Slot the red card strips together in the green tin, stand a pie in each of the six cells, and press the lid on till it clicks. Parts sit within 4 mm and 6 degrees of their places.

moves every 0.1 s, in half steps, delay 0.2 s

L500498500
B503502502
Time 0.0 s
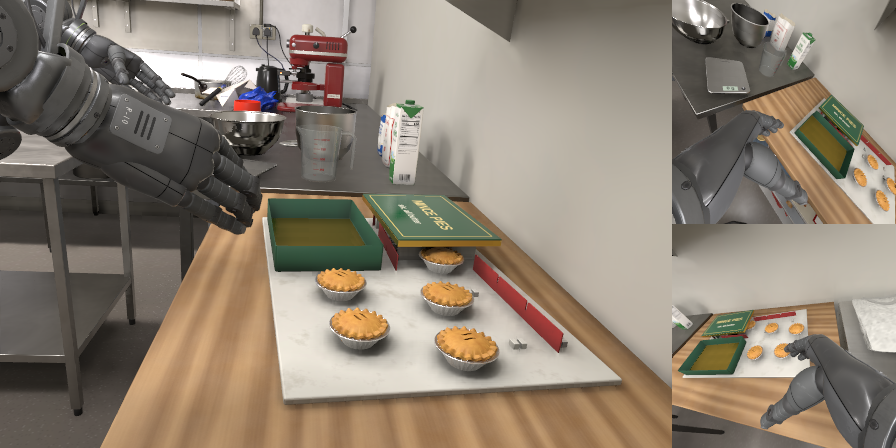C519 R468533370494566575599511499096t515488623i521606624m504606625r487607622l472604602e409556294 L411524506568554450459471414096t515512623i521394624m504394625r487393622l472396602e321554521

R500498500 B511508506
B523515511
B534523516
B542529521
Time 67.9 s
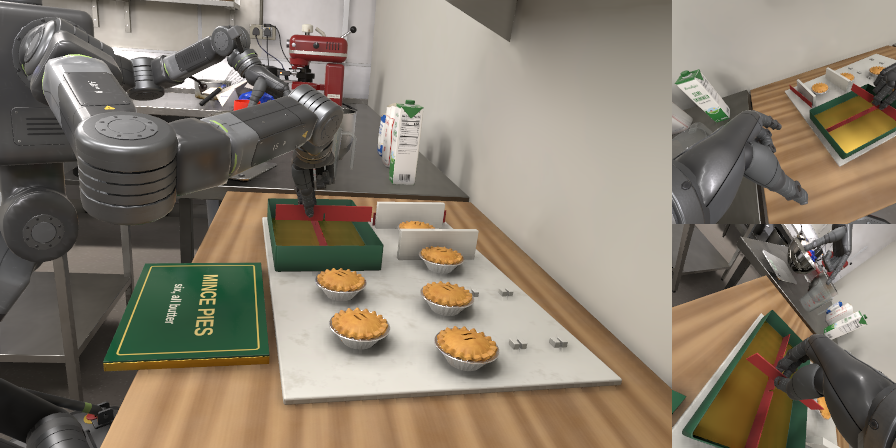C519 R493570473515598513483489598000t515541625i523554626m506554626r490542560l479541555e449532381 L466543551503591458400500491072t516512623i516394624m506456575r490460566l478461560e374528603

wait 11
R497502500497496497500
R496508499493494496500
R496514499
R496516502
R499520501
R499522501t500505499r500500501
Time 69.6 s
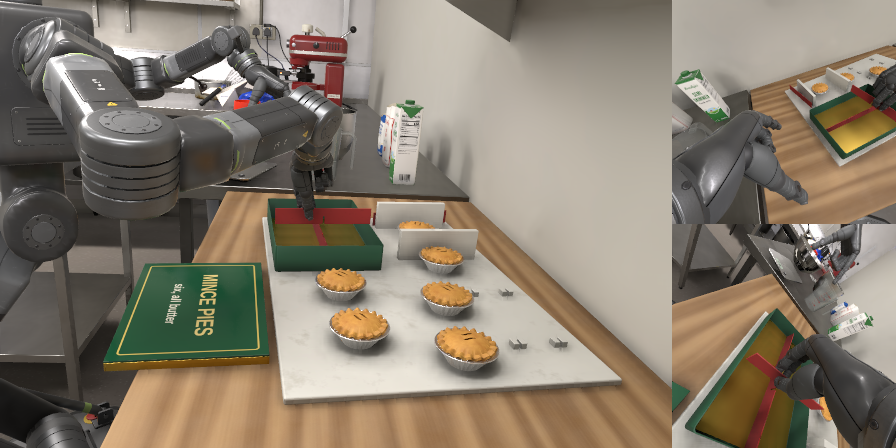C519 R493571473516598510480493598000t515541625i523554626m506554626r490542560l479541555e450531381 L466543551503591458400500491072t516512623i516394624m506456575r490460566l478461560e374528603

R497524500
R497524500
R497524500
R499524501
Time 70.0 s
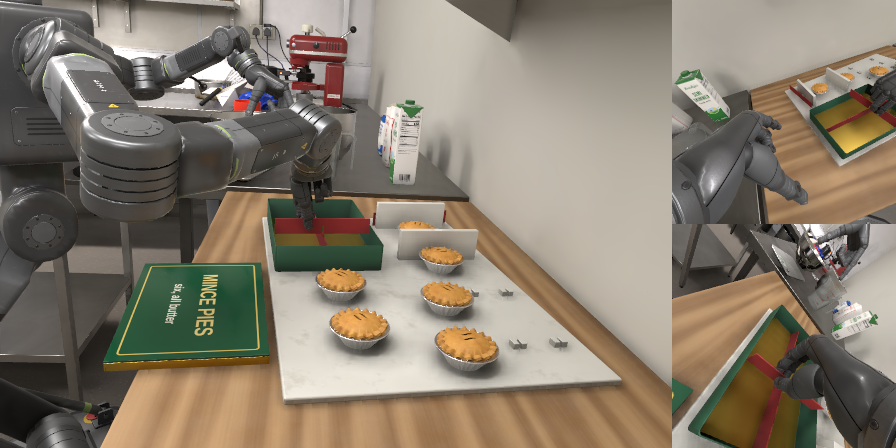C519 R493576473516598511480493598000t515540625i523554626m506554625r490542561l479541555e450532381 L466543551503591458400500491072t516512623i516394624m506456575r490460566l478461560e374528603

R499522501e503494500
R499520501t500504499i500498499m500498499e503494500
R497512500t500501500i500499500m500499500
Rt500499500i500501500m500501500
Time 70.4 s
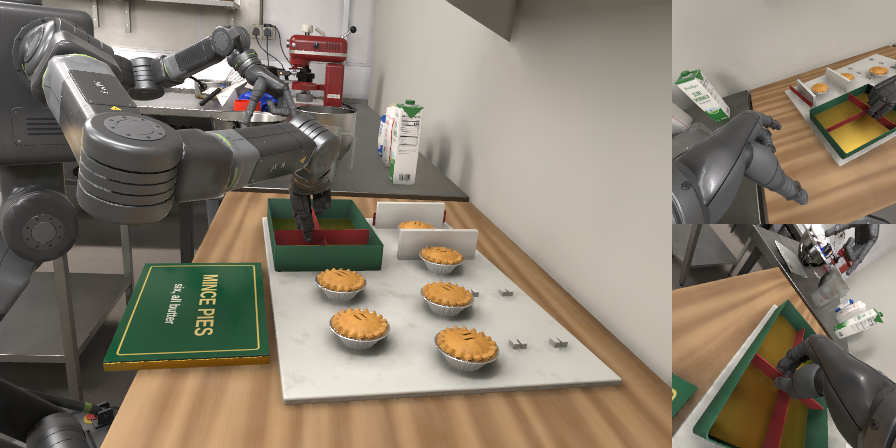C519 R493582473516598511480493598000t515540625i523554626m506554626r490542561l479541555e450532381 L466543551503591458400500491072t516512623i516394624m506456575r490460566l478461560e374528603

Rt500499500i500502500m500502500
Rt500498500i500502500m500502500
Rt500497500i500503500m500503500
R499498501t500494500i500505500m500505500r500500501l500500501
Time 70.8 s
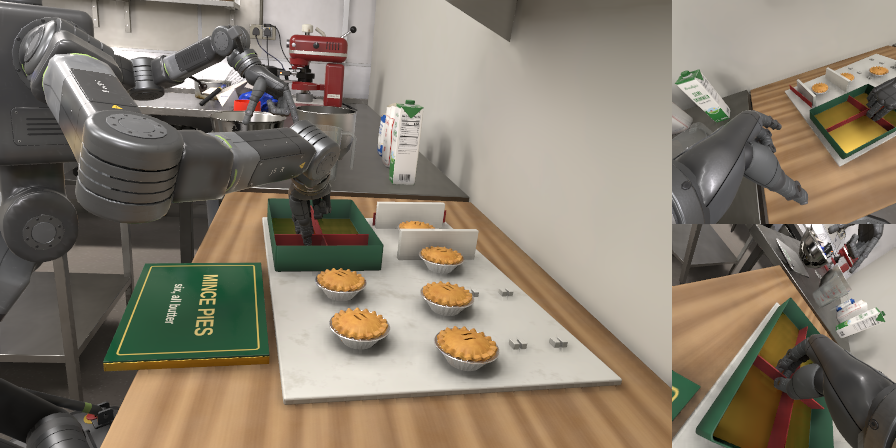C519 R493584473516598511480493598001t515539625i523555626m506555626r490542561l479541555e450532381 L466543551503591458400500491072t516512623i516394624m506456575r490460566l478461560e374528603

Rt500492500i500507500m500507500r500499503l500500502
Rt500494499r500498503
Rr500499503l500500502
hold
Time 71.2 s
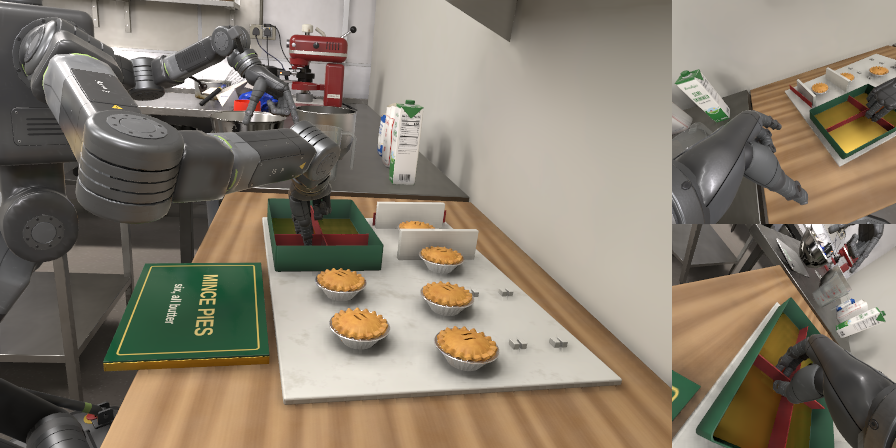C519 R493584473516598511480493598010t515535625i523559626m506560626r490542561l479541555e450532381 L466543551503591458400500491072t516512623i516394624m506456575r490460566l478461560e374528603

Rr500500502
Rl500499501
hold
hold
Rl500500501
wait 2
Rl501499500
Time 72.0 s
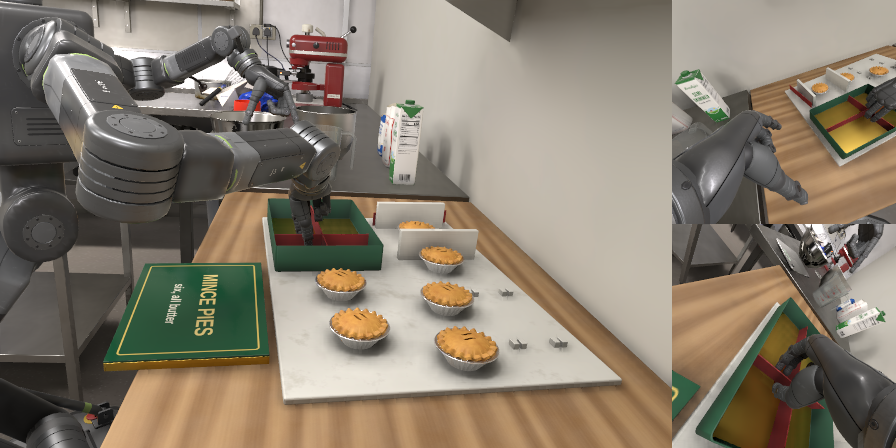C519 R493584473516598511480493598019t515530624i524564626m506564626r490540566l479539559e450532381 L466543551503591458400500491072t516512623i516394624m506456575r490460566l478461560e374528603

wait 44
R499480501
R499460501
R496454502
R497460500
R497476500
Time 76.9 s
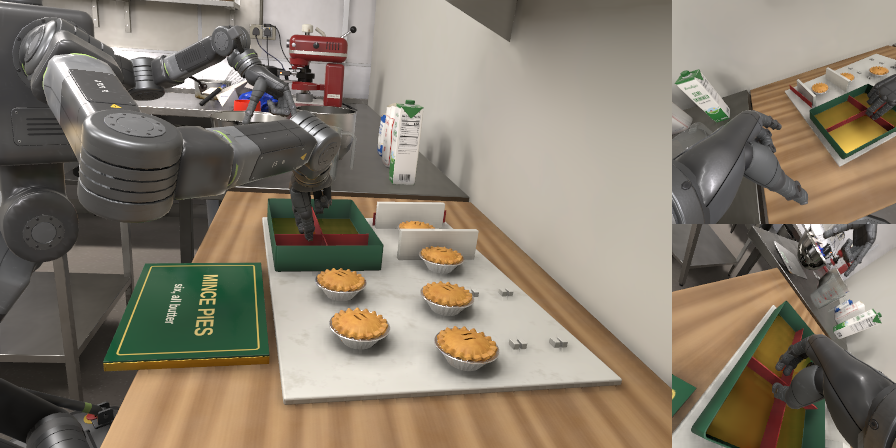C519 R493579473516598511480493598019t515530624i524564626m506564626r490540566l479539559e450532381 L466543551503591458400500491072t516512623i516394624m506456575r490460566l478461560e374528603

R499490501
hold
hold
hold
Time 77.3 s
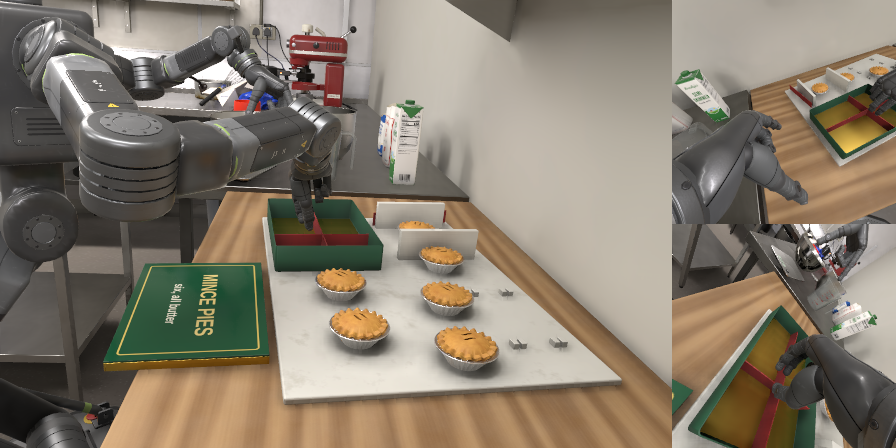C519 R493575473516598511480493598019t515530624i524564626m506564626r490540566l479539559e450532381 L466543551503591458400500491072t516512623i516394624m506456575r490460566l478461560e374528603

hold
Re496516502
Re492542509
Re489558515
Re488566522
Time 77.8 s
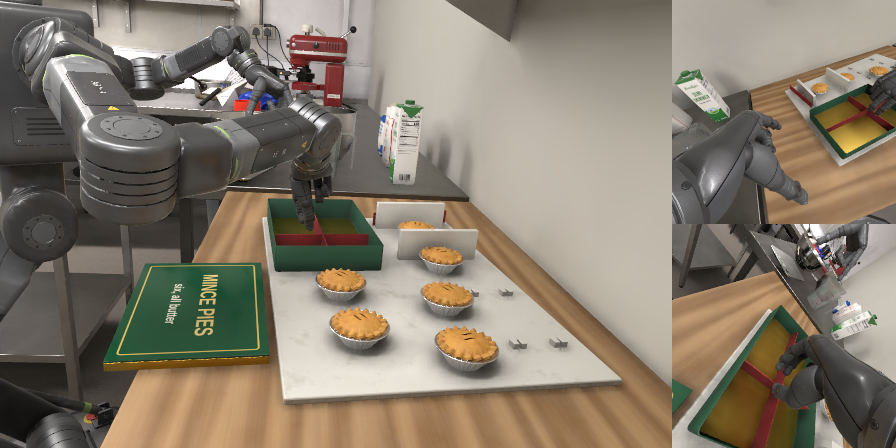C519 R493575473516598511480493598019t515530624i524564626m506564626r490540566l479539559e450532382 L466543551503591458400500491072t516512623i516394624m506456575r490460566l478461560e374528603

Re488566525
Re489566530
Re493546523
hold
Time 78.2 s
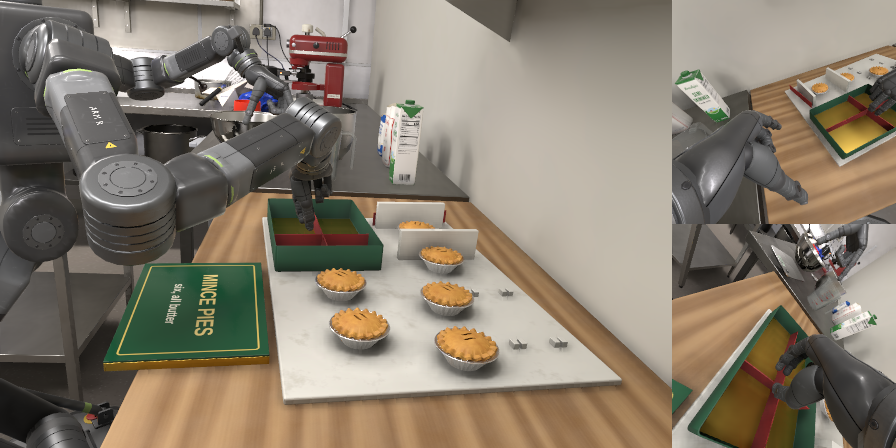C519 R493575473516598511480493598019t515530624i524564626m506564626r490540566l479539559e447545386 L466543551503591458400500491072t516512623i516394624m506456575r490460566l478461560e374528603

hold
hold
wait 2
R502474504i500499499m500499499
R508454510499498499500t501505499i500496499m500496499r500500499
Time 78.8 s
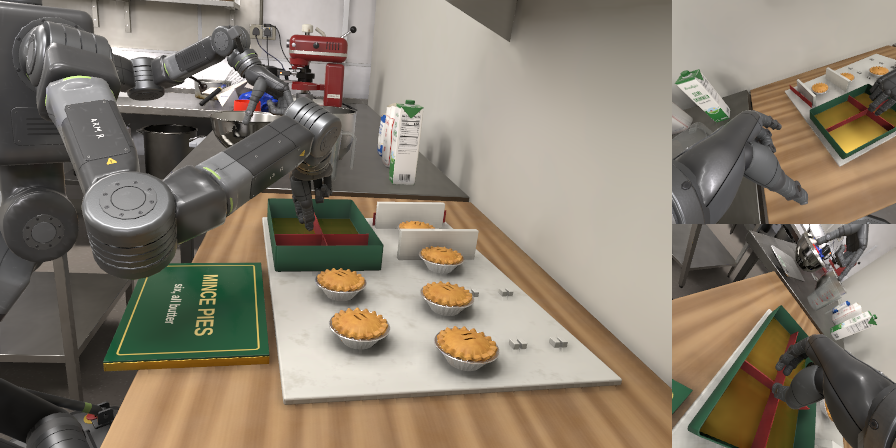C519 R493575473516598511480493598019t515530624i524564626m506564626r490540566l479539559e446551389 L466543551503591458400500491072t516512623i516394624m506456575r490460566l478461560e374528603

R525460528493496493500t500502500i500498500m500498500r499500500
R543480545487494488500t500505499i500498500m500498500
R556490551485496484500t500499500i500500501m500500501e568474551
R561494555485496484500t500499501e559520578
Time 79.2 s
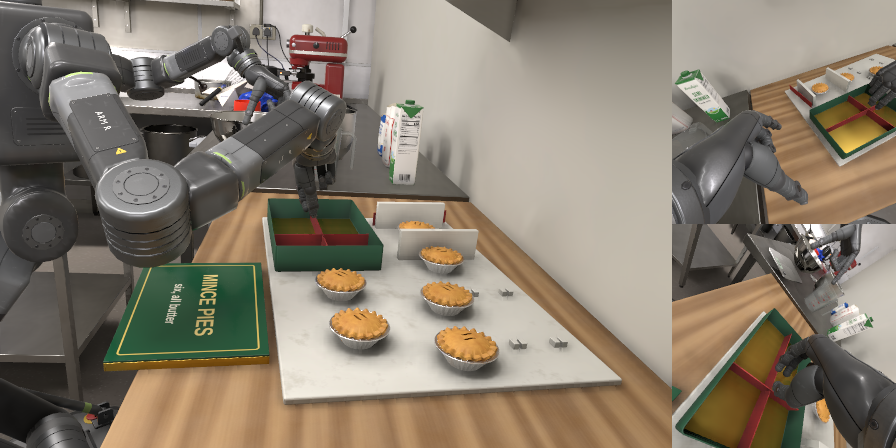C519 R496569475518598509479495598013t515533624i524561625m506561625r490540566l479539559e452546390 L466543551503591458400500491072t516512623i516394624m506456575r490460566l478461560e374528603

R561498561485494484500i500501500m500501500e556536594
R566498568484494482500
R572496573482492478500
R576494574480492477500
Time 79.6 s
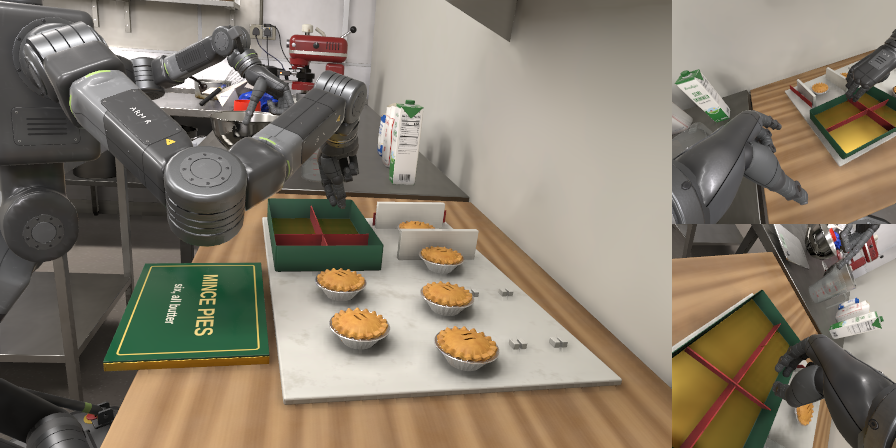C519 R509568486528596498475509597014t515532624i524561626m506561626r490540566l479539559e466546404 L467543551503591458400499491072t516512623i516394624m506456575r490460566l478461560e374528603

R579496577479492478500
R579498577481492480500
R577498576480492477500
R577498573480492477500
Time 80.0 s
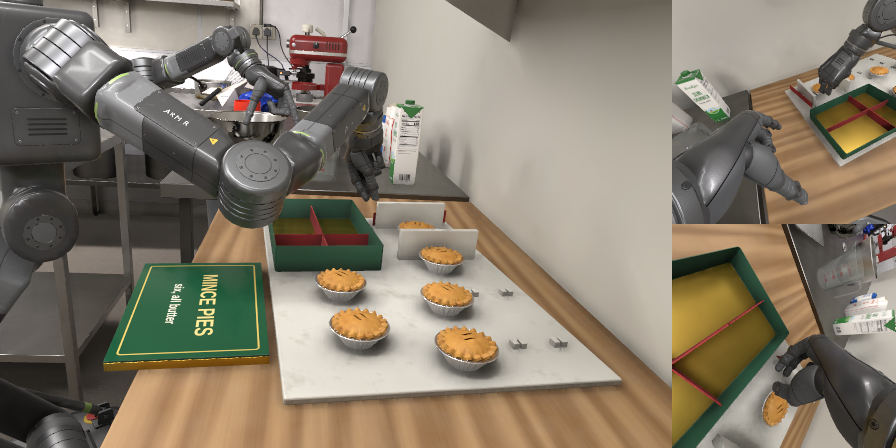C519 R526568501541590487473526593014t515532625i524562625m506562625r490540566l479539559e476546427 L467543551503591458400499491072t516512623i516394624m506456575r490460566l478461560e375528603

R576498571482492478500
R565502565485494481500
R554506554488496484500
R542510540
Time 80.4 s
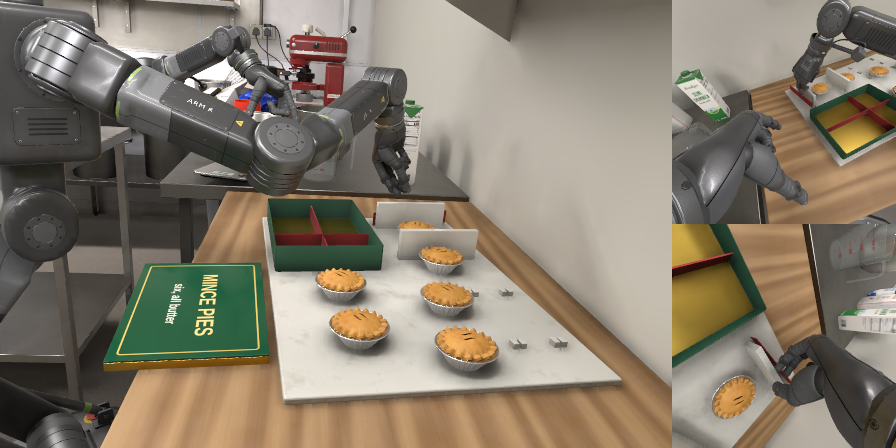C519 R543568516555581477472543586014t515532625i524562625m506562625r490540566l479539559e481540450 L467543551503591458400499491072t516512623i516394624m506456575r490460566l478461560e375528603

R531514528498498496500
R518514516
R506506505
hold
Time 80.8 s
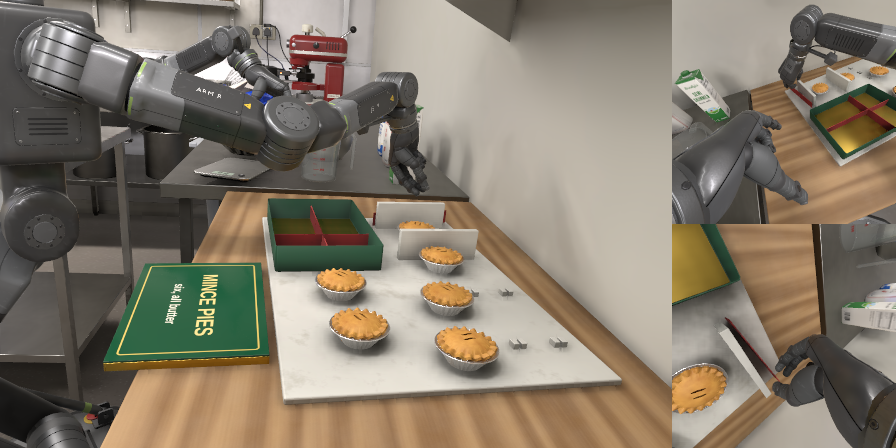C519 R553570525560575473474550582014t515532625i524562625m506562625r490540566l479539559e481534464 L466543551503591458400499491072t516512623i516394624m506456575r490460566l478461560e375528603

hold
hold
hold
hold
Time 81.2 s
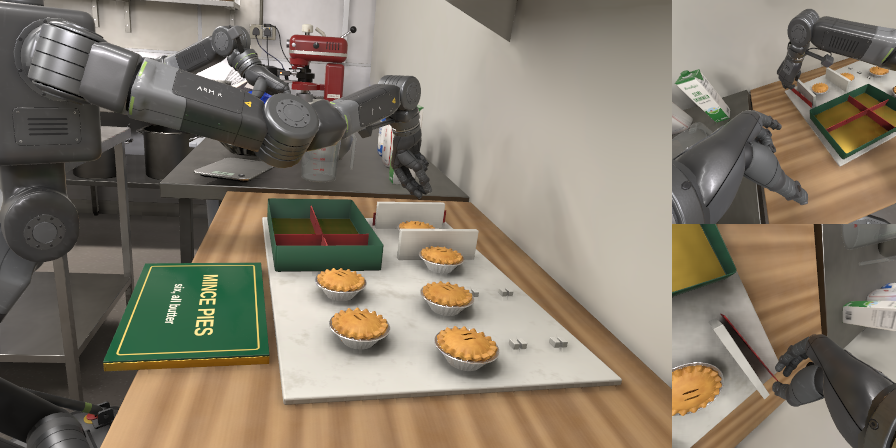C519 R554571526561575474474550582014t515532625i524562625m506562625r490540566l479539559e481534466 L466543551503591458400500491072t516512623i516394624m506456575r490460566l478461560e375528603

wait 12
R497518500
R497538500
R497548500
R499544499
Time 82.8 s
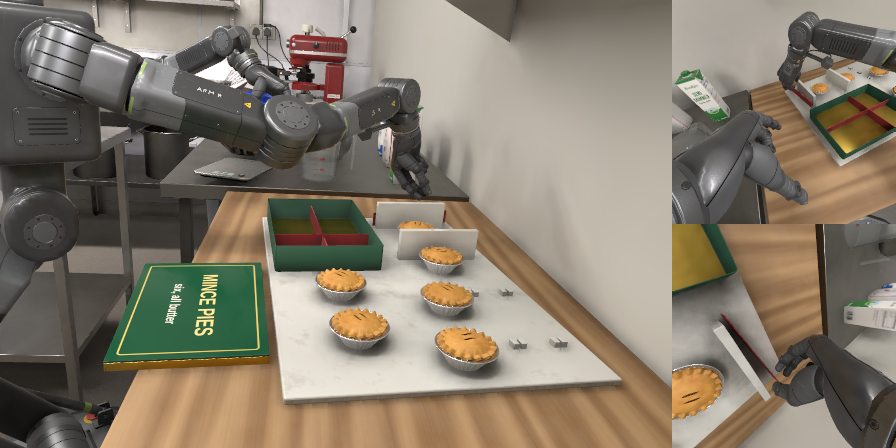C519 R554574526561575474474550583014t515532625i524562625m506562625r490540566l479539559e481535466 L466543551503591458400500491072t516512623i516394624m506456575r490460566l478461560e375528603

R497538500
R496532499
R496518499
hold
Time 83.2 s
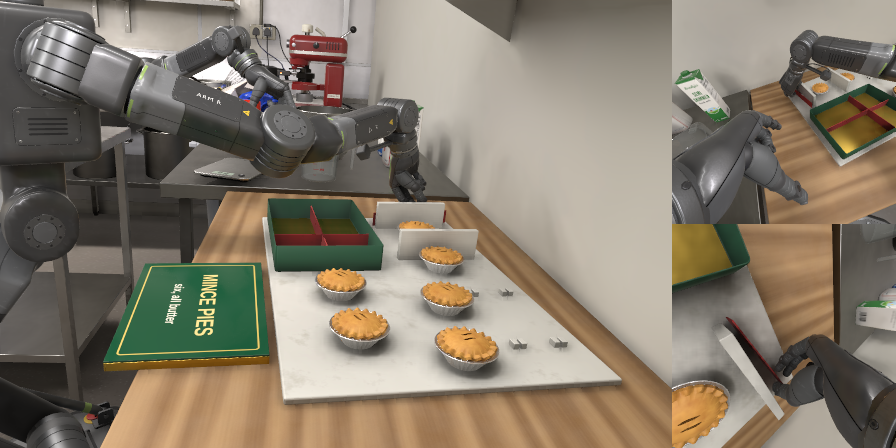C519 R554583526561575474474550583014t515532625i524562625m506562625r490540566l479539559e480539466 L467543551503591458400499491072t516512623i516394624m506456575r490460566l478461560e375528603

hold
Rt500504500i500497500m500497500
Rt500506500i500495500m500495500
Rt500506500i500495500m500495500
Rt500506500i500495500m500495500
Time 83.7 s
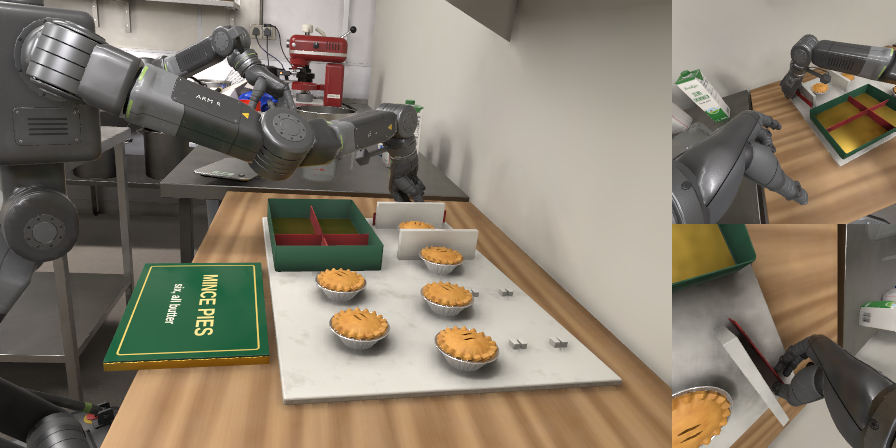C519 R554585526561575474474550583013t515533625i524561625m506561625r490540566l479539559e479540466 L466543551503591458400500491072t516512623i516394624m506456575r490460566l478461560e375528603

Rt500506500i500495500m500495500
Ri500494500m500495500
Rt501510496i499496498m500496498
Rt503527487i497488494m499489493r500501498l500501498
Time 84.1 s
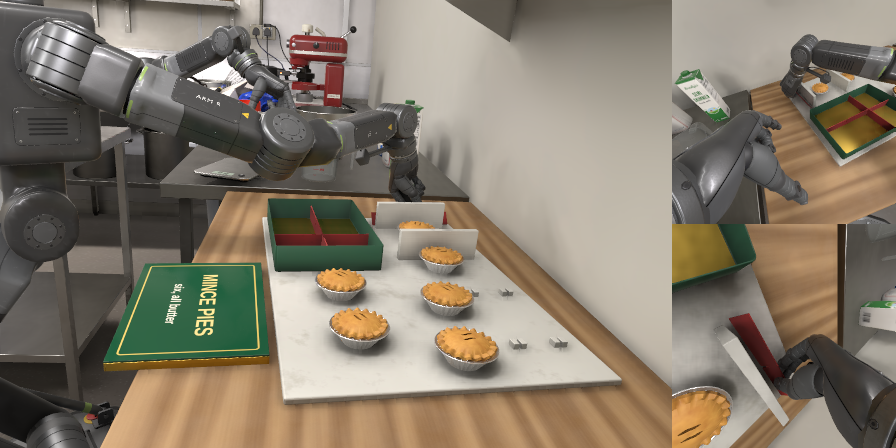C519 R554585526561575474474550583000t515540625i524555626m506555626r490540566l479539559e479540466 L466543551503591458400499491072t516512623i516394624m506456575r490460566l478461560e375528603

Rt506541475i495482490m498483488r501500497l501500497
Rt506542473i495479489m498480487l501500497
Rr500500497l501500497
Ri494479489r500500497
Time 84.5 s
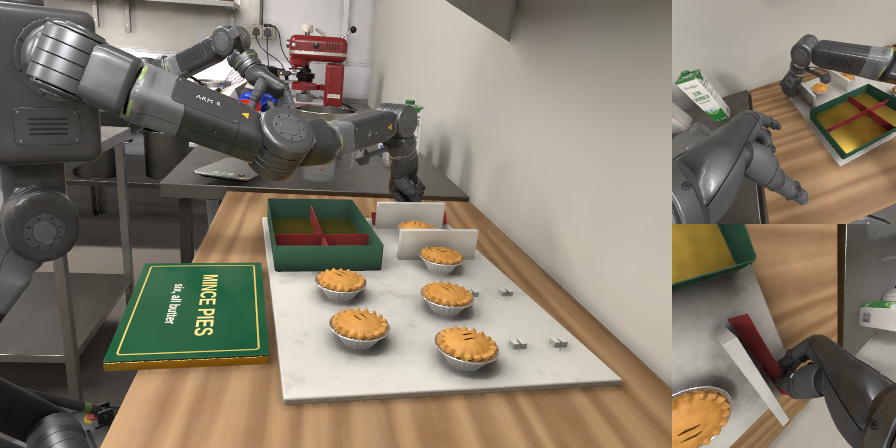C519 R554585526561575474474550583000t515543624i524554625m506554625r490540564l479539557e479540466 L466543551503591458400499491072t516512623i516394624m506456575r490460566l478461560e375528603

Ri495478488m498479487r500500497l500500498
Rr500500497l500500498
hold
Rr500501498l500501498
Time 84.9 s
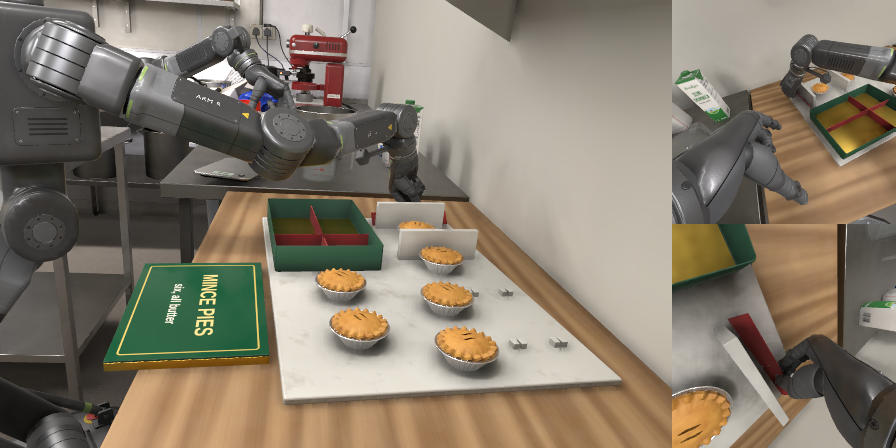C519 R554585526561575474474550583000t515543624i523554625m506554625r491540561l479539554e479540466 L466543551503591458400499491072t516512623i516394624m506456575r490460566l478461560e375528603

hold
hold
Rr499501499l500501499
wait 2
Rr500501499l500501499
hold
R496486499t506534481i496482491m499483490r500501499
R496472499t504527487i497486494m499487493r500501499
R499454499t503519492i498490496m500490495
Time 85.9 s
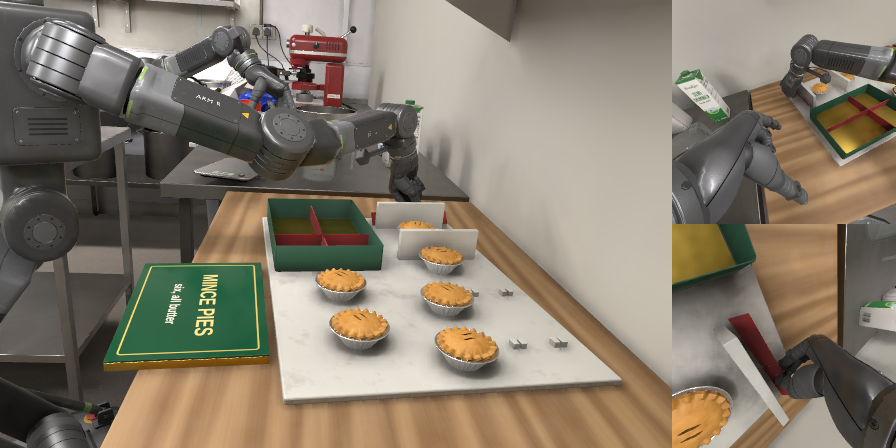C519 R554585526561575474474550583000t515543624i523554625m506554625r490542556l478542551e479540466 L466543551503591458400499491072t516512623i516394624m506456575r490460566l478461560e375528603

R499440499t502514495i498492497m501493497r500501499
R491426495503502500500t502512496i499493497m502494497
R480420490504502501500t501510497i499494498m500495498
R459436476513504504500t501509497i499495498m499496498
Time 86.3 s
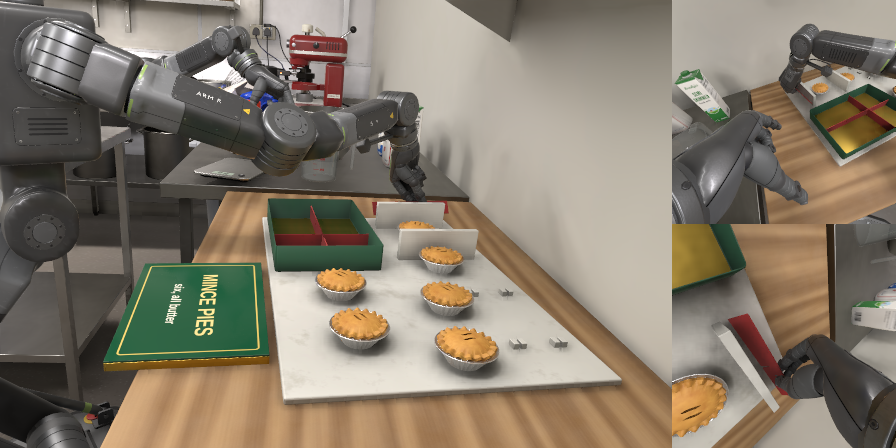C519 R554577525561575474474550583000t515542624i524554625m506554625r490543556l478542550e480537465 L466543551503591458400499491072t516512623i516394624m506456575r490460566l478461560e375528603

R434464462526506507500t501508497i499496498r500500501l500500501
R415490447533506508500t501507498i499497499m499497499
R405496441537506510500t501506498r500499502l501499502
R401498440539508511500r500499502
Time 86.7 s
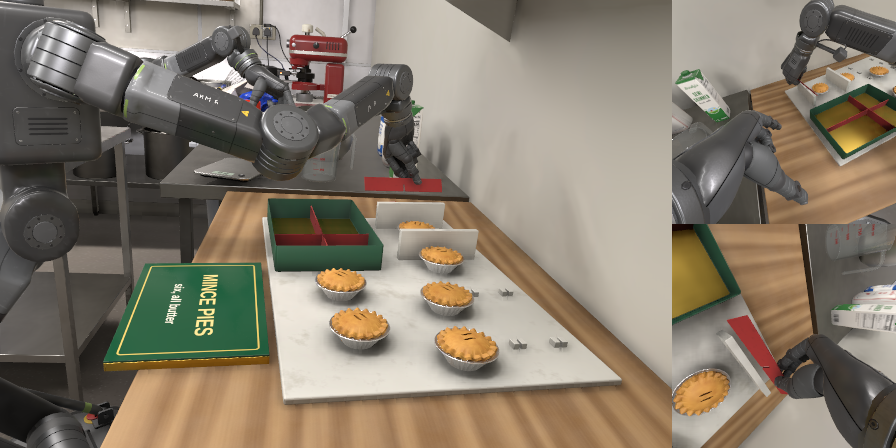C519 R546565522558579480475541588000t515541625i524554625m506554625r490543555l478542550e481539454 L466543552503591458400500491072t516512623i516394624m506456575r490460566l478461560e374528603

R398498440537508512500m500497498l501499502e455536370
R400500444536508511500t501505498r500500502
R404500445536508511500
R413504450532506510500l500500501
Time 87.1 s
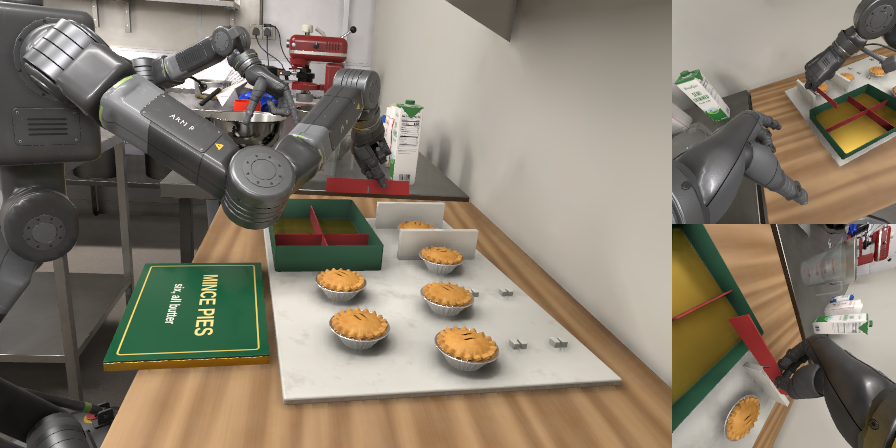C519 R526565510553585499478514596000t515541625i524554626m506554626r490542558l479541553e474550427 L466543551503591458400499491072t516512623i516394624m506456575r490460566l478461560e374528603

R430508461522504506500m500498499r500499501
R445518472513502504500
R461524481
R474522487501500501500
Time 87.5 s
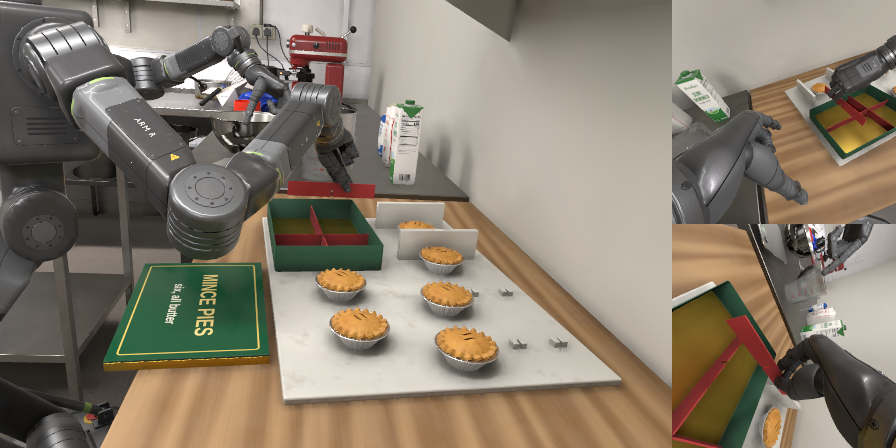C519 R508565500549586516482492598000t515541624i524554626m506554625r490542560l479541554e462552404 L466543551503591458400500491072t516512623i516394624m506456575r490460566l478461560e374528603

hold
hold
hold
hold
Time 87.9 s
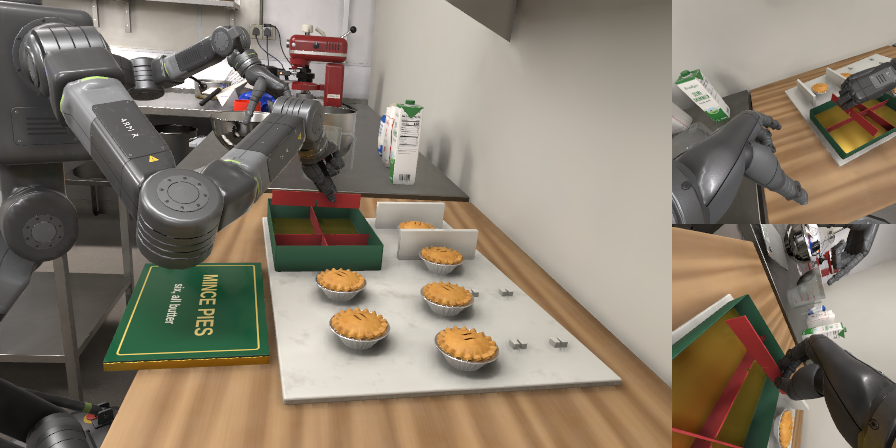C519 R503570497548586518482489598000t515541624i524554626m506554625r490541560l478541554e457552398 L466543551503591458400499491072t516512623i516394624m506456575r490460566l478461560e374528603

hold
hold
R499500501
hold
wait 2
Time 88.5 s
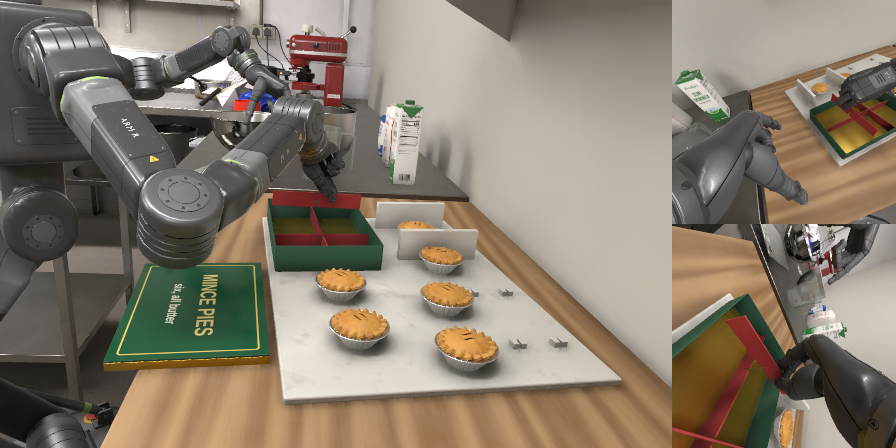C519 R503570497548586518482489598000t515541624i524554626m506554625r490541560l478541554e457552398 L466543551503591458400499491072t516512623i516394624m506456575r490460566l478461560e374528603

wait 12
R494498500496498496500
R494500500493494493500
R496506499494496495500
R497516500497498497500
R497522500
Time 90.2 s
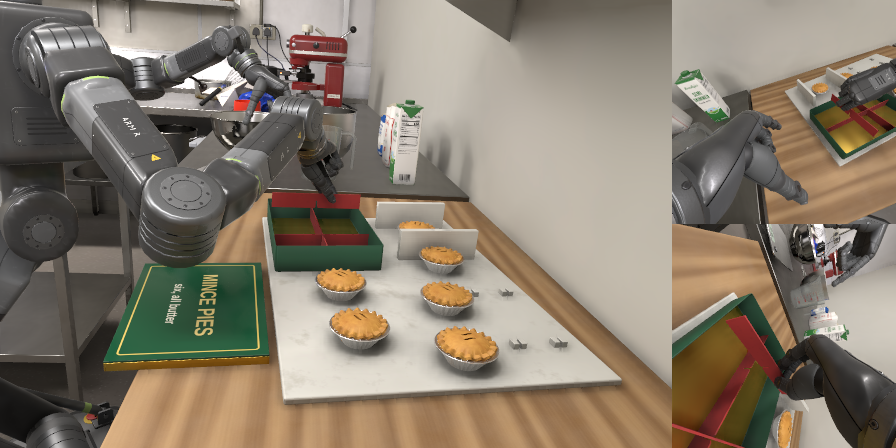C519 R503570497550585517480493598000t515541624i524554626m506554625r490541560l478541554e457551398 L466543551503591458400499491072t516512623i516394624m506456575r490460566l478461560e374528603

R499522501e490516502
R499522501
R499524501
R499524499
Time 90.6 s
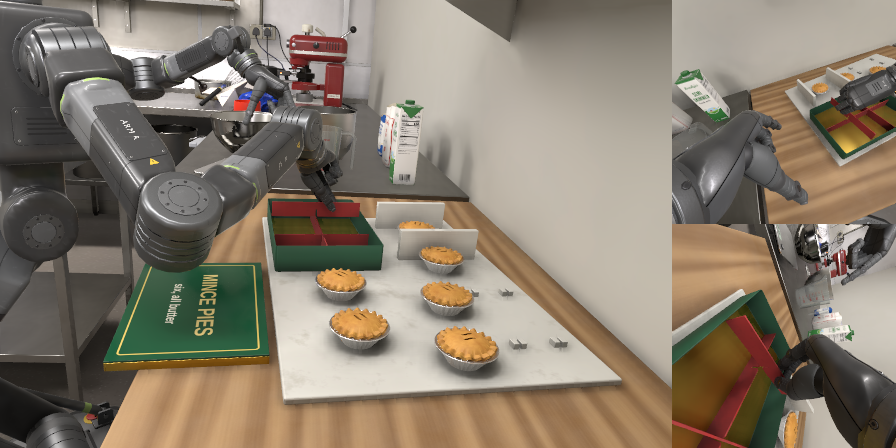C519 R503575497550585516479494598000t515541624i524554626m506554625r490541560l478541554e456553398 L466543551503591458400499491072t516512623i516394624m506456575r490460566l478461560e374528603

R497524500
R497522500
R497520500t500504499i499498499m500498499l500500501
R499512501t500501500i500499500m500499500l500500501
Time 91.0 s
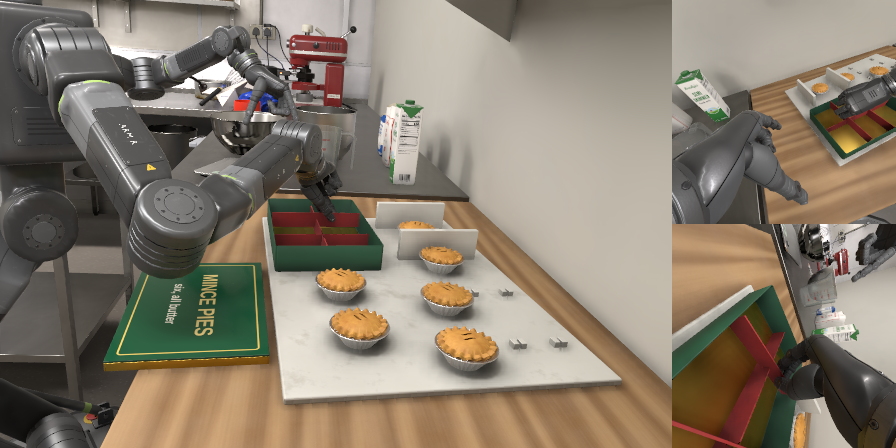C519 R503581497550585516479494598000t515541624i524554626m506554625r490541560l478541554e454555399 L466543551503591458400499491072t516512623i516394624m506456575r490460566l478461560e374528603

R499504501t500499500i500501500m500501500l500500499
Rt500499500i500501500m500502500l500500499
R497498500t500498500i500502500m500502500
Rt500498500i500503500m500503500
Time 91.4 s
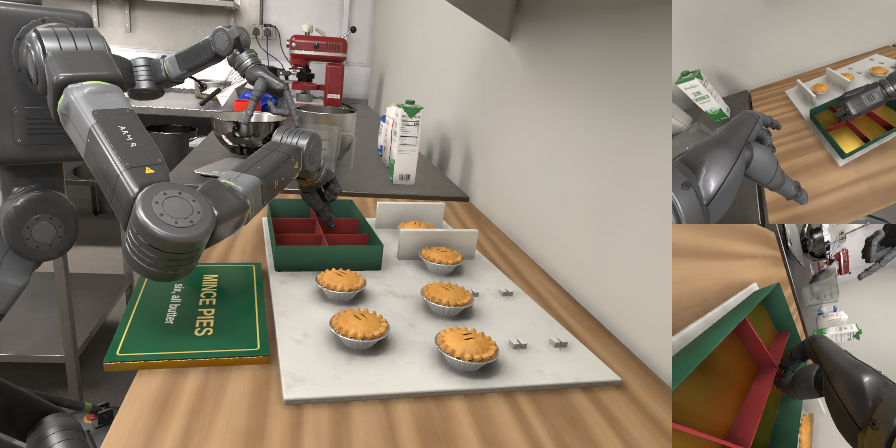C519 R503583497550585516479494598001t515539625i524555626m506555625r490541560l478541554e453556399 L466543551503591458400500491072t516512623i516394624m506456575r490460566l478461560e374528603

Rt500494500i500506500m500506500r500500501l500500501
Rt500492500i500507500m500506500r500500502l501499502
Rr500499504l501498503
Rm500502500r500499504l501499503
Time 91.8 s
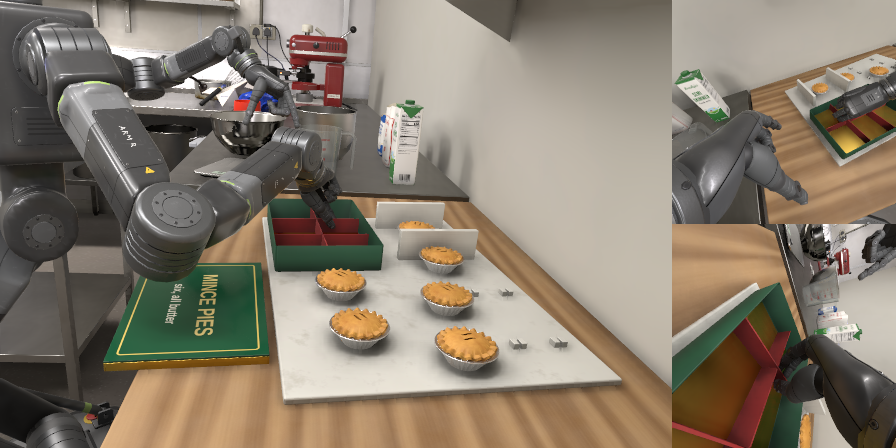C519 R503583497550585516479494598010t515535625i524560625m506560625r490541561l478540554e453556399 L466543551503591458400499491072t516512623i516394624m506456575r490460566l478461560e374528603

Rr500500502l500499502
Rr500500502l500500502
hold
hold
Rl500500501
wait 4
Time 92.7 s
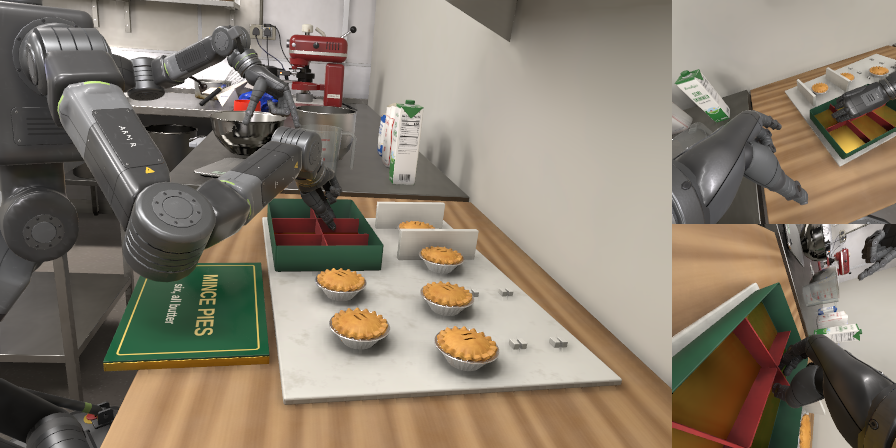C519 R503583497550585516479494598018t515530625i524563626m506563625r490540566l479539559e453556399 L466543551503591458400499491072t516512623i516394624m506456575r490460566l478461560e374528603

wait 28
R497478500
R497460500
R499454501
R497462500
R497474500
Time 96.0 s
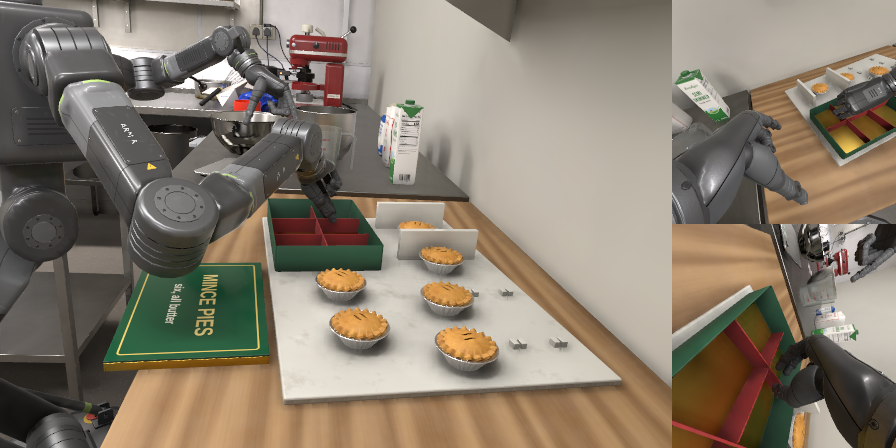C519 R503578497550585516479494598018t515530625i524563626m506563625r490540566l478539560e455555398 L466543551503591458400499491072t516512623i516394624m506456575r490460566l478461560e374528603

hold
hold
hold
hold
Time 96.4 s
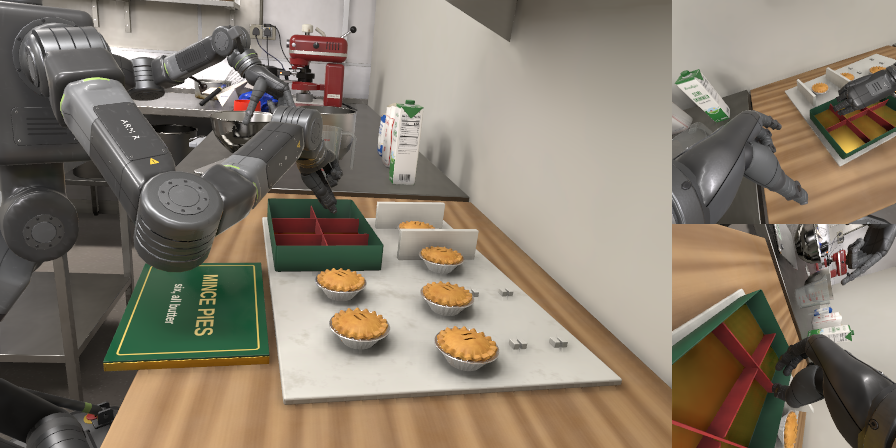C519 R503574497550585516479494598018t515530625i524563626m506563625r490540566l478539560e456553398 L466543551503591458400499491072t516512623i516394624m506456575r490460566l478461560e374528603

R499498501e493518510
Re487538520
Re482550529
Re479550532
Re486534525
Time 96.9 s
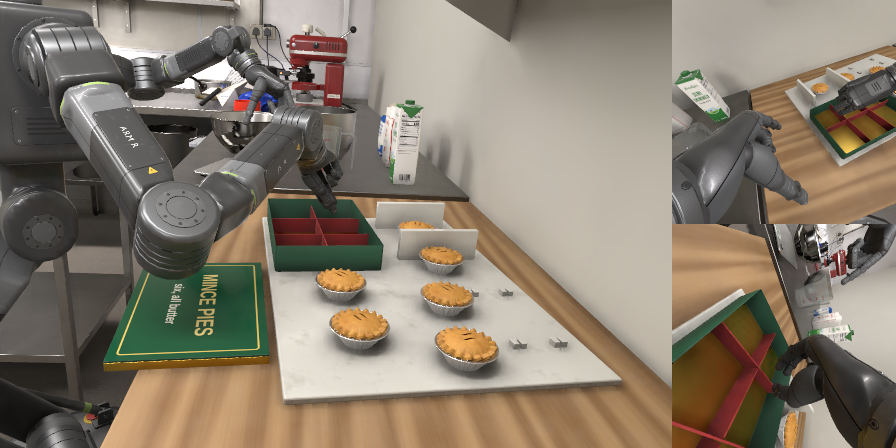C519 R503574497550585516479493598018t515530625i524563626m506563625r490540566l478539560e455557401 L466543551503591458400499491072t516512623i516394624m506456575r490460566l478461560e374528603

hold
L497498500
hold
hold
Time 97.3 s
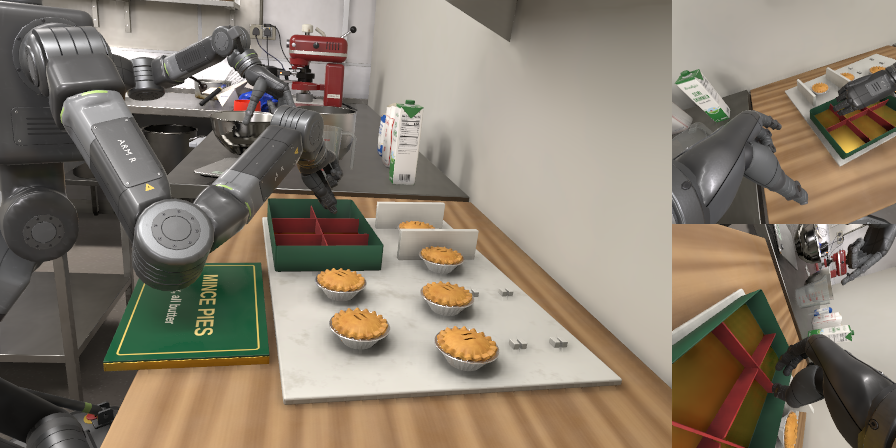C519 R503574497550585516479494598018t515530625i524563626m506563625r490540566l478539560e452564405 L466543551503591458400499491072t516512623i516394624m506456575r490460566l478461560e374528603

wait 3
R498482490500498500500
R499468475499492501500
R503472443494482503500
R506488416493470505500e488462448
R509496400492464506500e481470453
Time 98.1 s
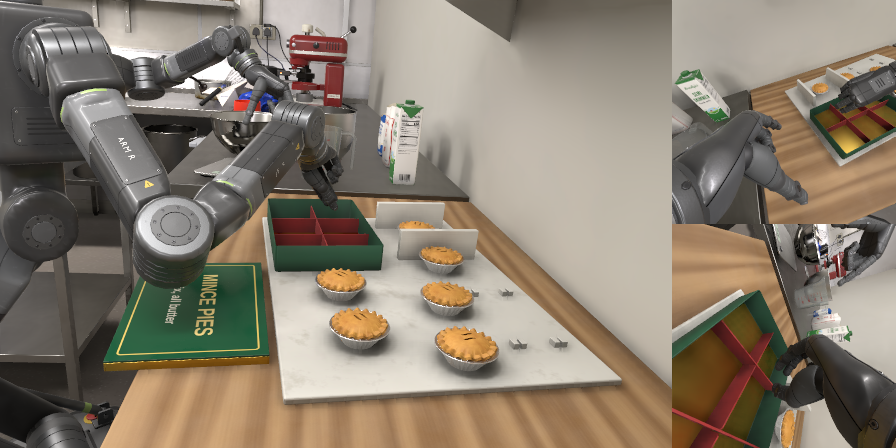C519 R503571495549585517477494597018t515530625i524563626m506563625r490540566l478539560e453561403 L467543551503591458400499491072t516512623i516394624m506456575r490460566l478461560e375528603

R508496396492464506500e483474463
R508494396490464508500e489474471
R509496395490462508500
R509498395490462508500
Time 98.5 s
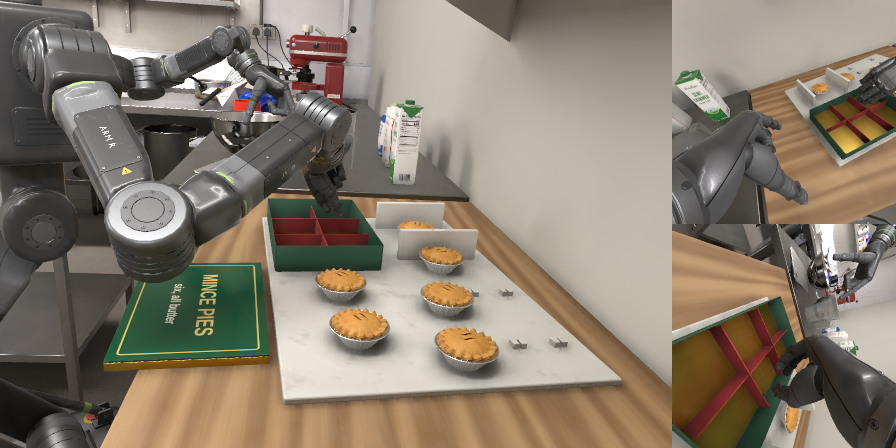C519 R505570476542588523456498590018t515530625i524563626m506563625r490540566l478539560e449554393 L467543551503591458400499491072t516512623i516394624m506456575r490460566l478461560e375528603

R509498395490464508500
R511498396490464508500
R509500400490464508500e513450480
R507502412492470506500e510436474
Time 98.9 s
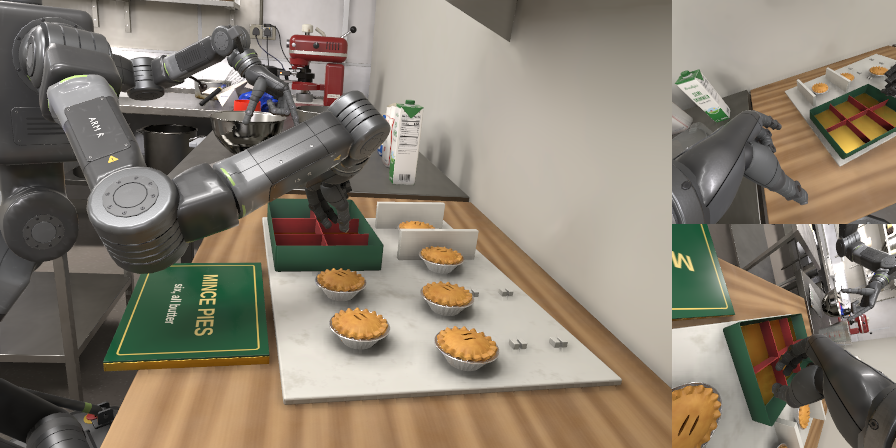C519 R506570454530591528433499575018t515530625i524563626m506563625r490540566l478539560e449549389 L466543551503591458400500491072t516512623i516394624m506456575r490460566l478461560e374528603

R505504426493478505500e507434474
R503506446e502458483
R501512460497496500500e495486490
R500508476e497494494
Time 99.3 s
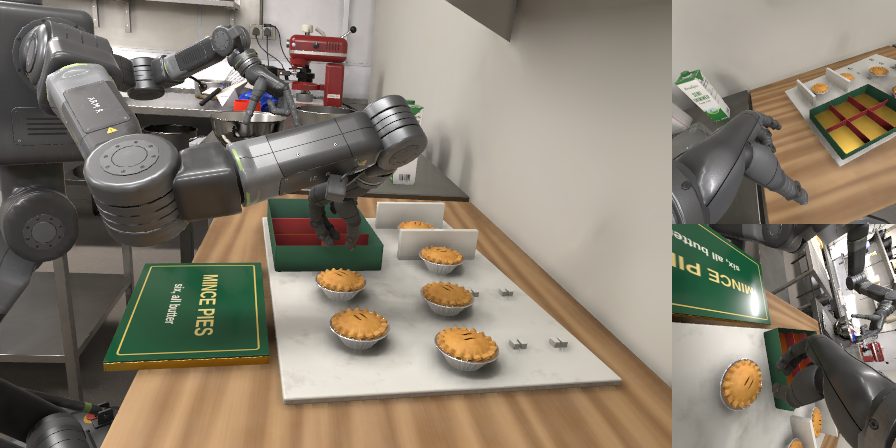C519 R508570436520593529419499559018t515530625i524563626m506563625r490540566l478539560e451538384 L466543551503591458400500491072t516512623i516394624m506456575r490460566l478461560e374528603

R498502490497500500500
hold
hold
hold
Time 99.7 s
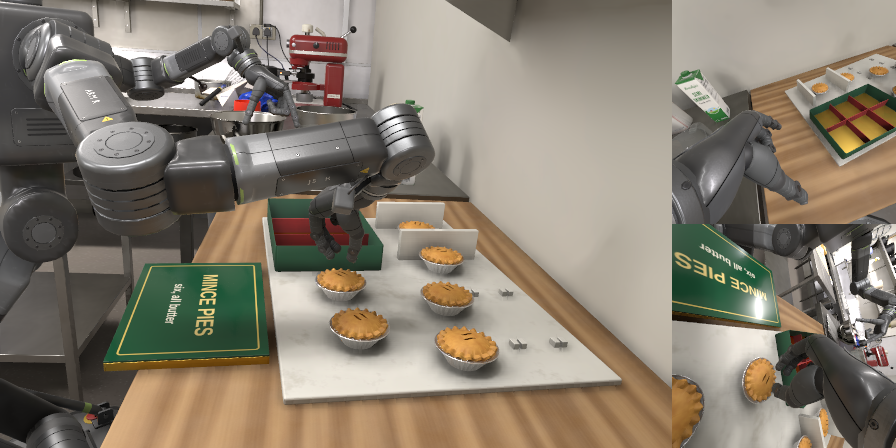C519 R508572430520594529418500557018t515530625i524563626m506563625r490540566l478539560e450535383 L466543551503591458400500491072t516512623i516394624m506456575r490460566l478461560e374528603

hold
R499498501t500496501i500506502m500497498
Rt500483502i498520503m499486486
Rt500469501i496532501m499482469
Rt500465497i493533496m500486459
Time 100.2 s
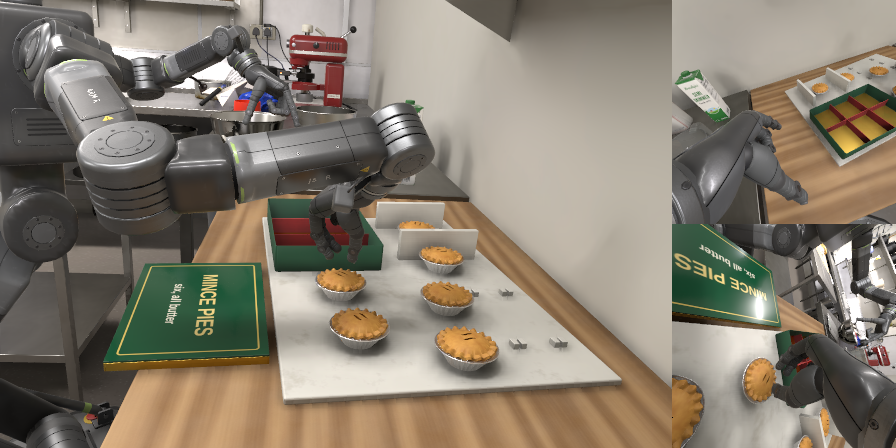C519 R508572430519594528418500557022t515528625i524568627m506561623r490540566l478539560e450535383 L466543551503591458400500491072t516512623i516394624m506456575r490460566l478461560e374528603

Rt500474496i494521495m501495467
Ri495510497m501500483
Ri498505498m500500493
hold
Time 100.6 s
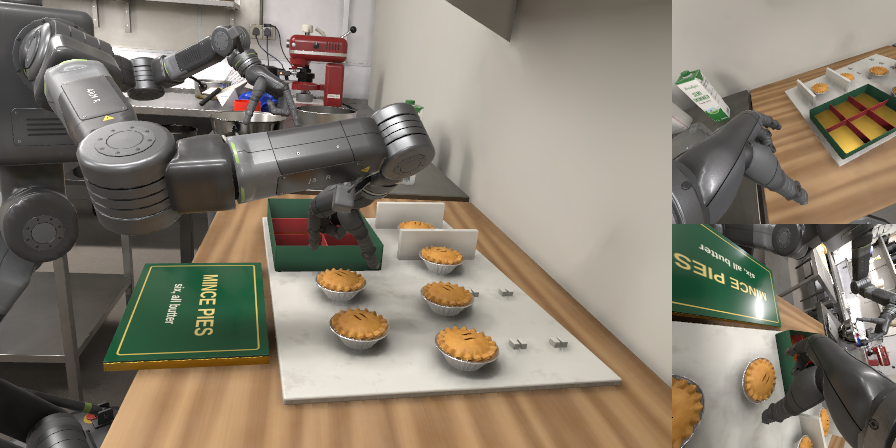C519 R508572430519594528418500557068t515490624i517602625m506544578r490540566l478539560e450535383 L466543551503591458400500491072t516512623i516394624m506456575r490460566l478461560e374528603

Rm500500499
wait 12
R499514501t500504501i500497501
R500530503
R500538503i500497501
